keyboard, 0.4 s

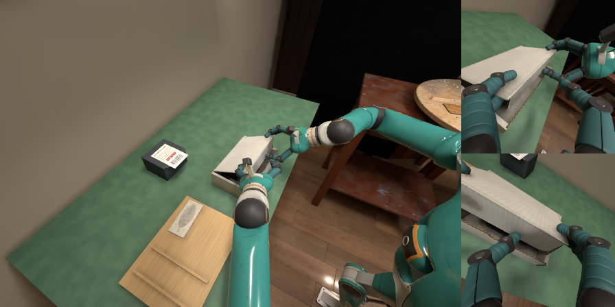R 151 521 531, -73 60 34, 10 -39 91, 63, tips 0 -38 146, 12 37 146, -12 48 147. L 99 495 416, 20 38 90, 93 -37 -5, 67, tips 0 43 145, 12 -42 146, -12 -40 146. Base. Camera 641, 2 73 69, 100 -2 0

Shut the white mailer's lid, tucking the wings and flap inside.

R> a2 i1 e4 x3 L> x3 middle 0 -1 0
